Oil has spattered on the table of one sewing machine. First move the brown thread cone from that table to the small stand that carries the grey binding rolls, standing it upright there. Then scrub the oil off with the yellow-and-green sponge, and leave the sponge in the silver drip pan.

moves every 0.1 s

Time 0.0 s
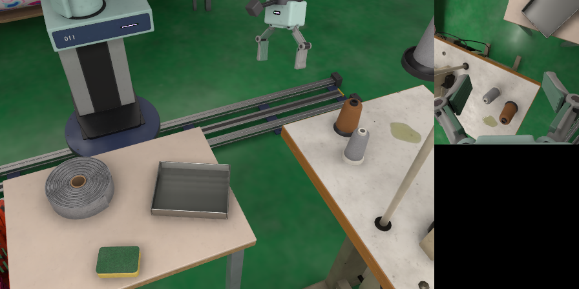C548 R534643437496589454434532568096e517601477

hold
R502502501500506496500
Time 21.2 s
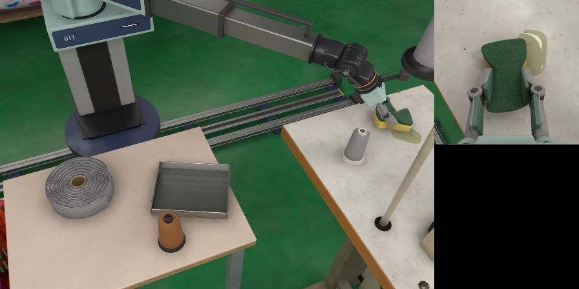C548 R624712467565575486480500402038e565669486

R523505495
R540505491
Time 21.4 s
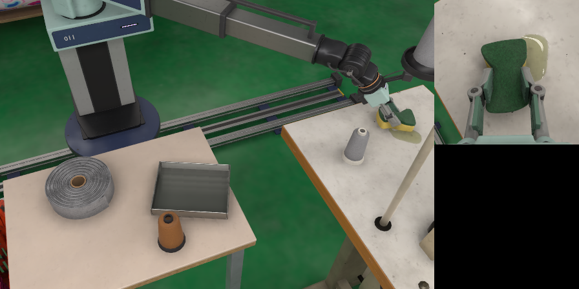C548 R628712467565575486480500402038e567669486

R552504487
R552504483
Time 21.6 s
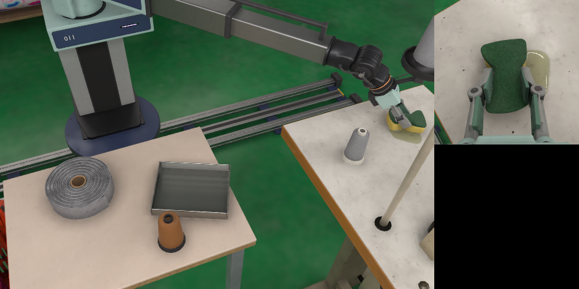C548 R636712465565575486480500402038e574669484

R542504481
R517503483
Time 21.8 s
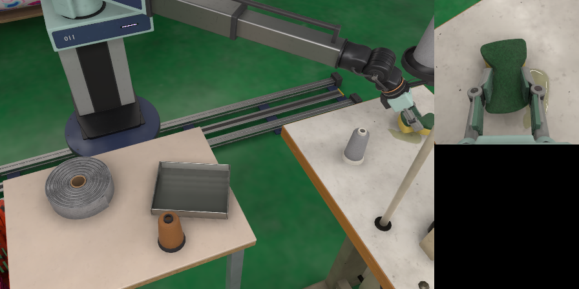C548 R643713462565575486480500402038e582669481

R491503488
R465503496
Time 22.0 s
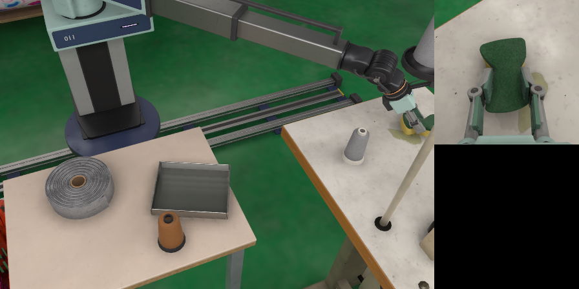C548 R642713461565575487480500402038e583669479

R449503502
R446503502
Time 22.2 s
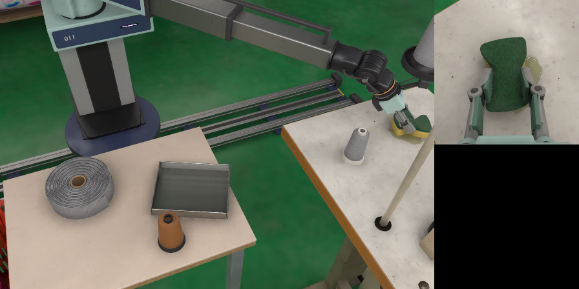C548 R633712461565575486480500402038e576669479

R455503499
R478503491
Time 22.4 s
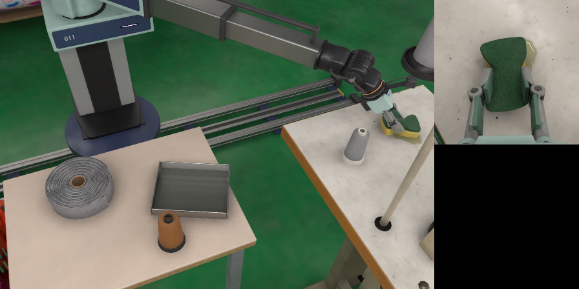C548 R626712460565574486480500402038e568669480

R503503485
R530504481
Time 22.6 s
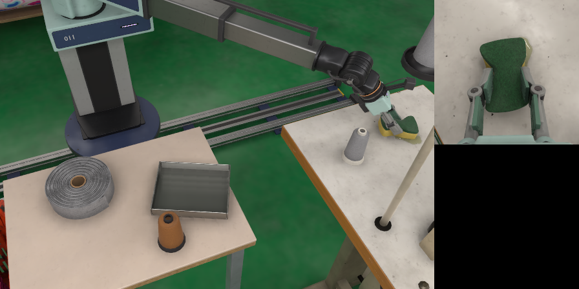C548 R627712458565575487480500402038e567669479

R547503481
R550504480
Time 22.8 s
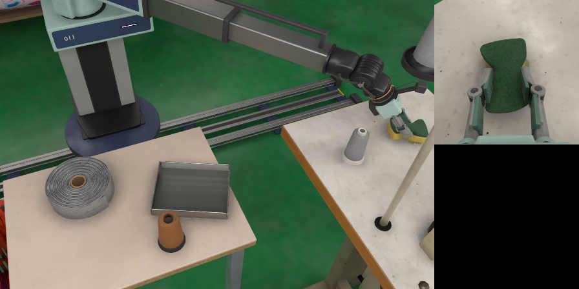C548 R634713455565575487480500402038e573669475

R541503480
R516503482
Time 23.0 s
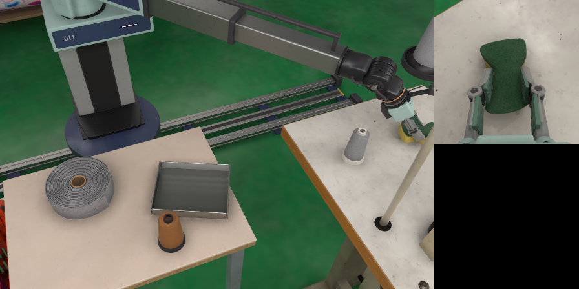C548 R641713452565575487480500402038e581669473

R491503487
R466503496
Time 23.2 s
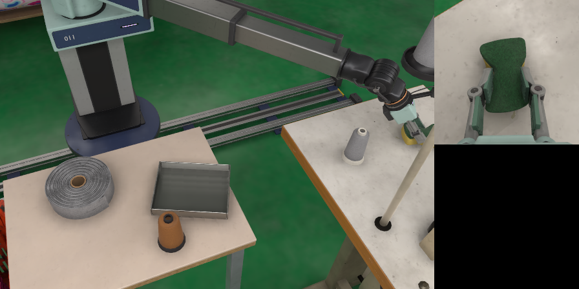C548 R639712451565575487480500402038e581669471

R450503503
R448503507
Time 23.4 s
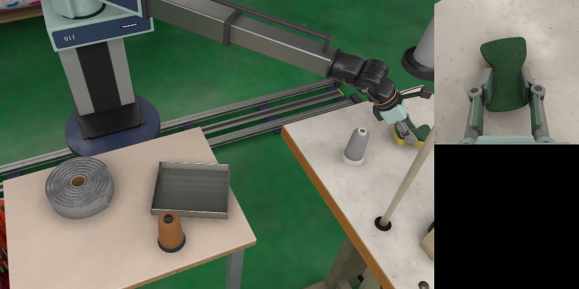C548 R631712451565575486480500402038e575669471

R455501508
R469491505
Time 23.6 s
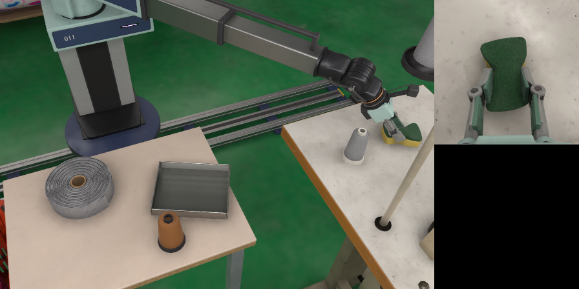C548 R624712452565574486480500402038e567669472

R481477503
R488458500
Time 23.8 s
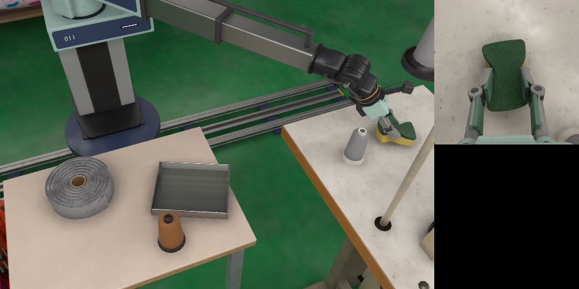C548 R621709453565575486480500402037e563667473

R490442499
R484436498500501500500
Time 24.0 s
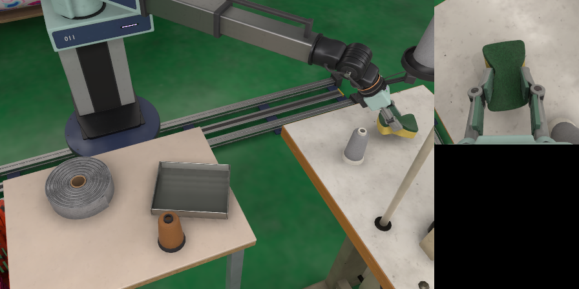C548 R620699452565575486480500402037e562660473

R476437497500502500500
R462447496500504500500
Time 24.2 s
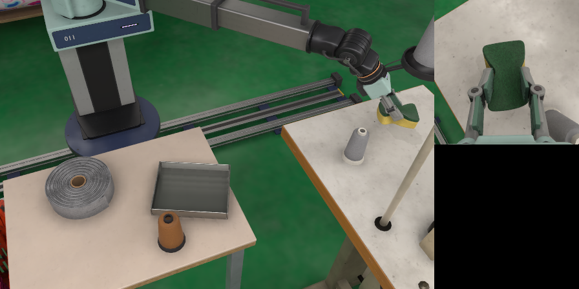C548 R616689452565575486479500402037e559650473

R449458494500505500500
R440470493500506500500
